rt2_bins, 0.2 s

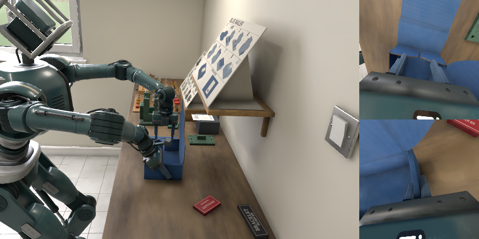R 531 -133 826, 57 -5 -82, -10 -99 -1, 10. L 535 89 877, 0 0 -100, 100 -9 0, 62. Base. Camera 390 -1093 1487, 16 90 -40, 99 -15 7

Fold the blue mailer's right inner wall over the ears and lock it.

0 128 129 127 128 128 128 236 128 126 129 128 128 128 113 128 128 128
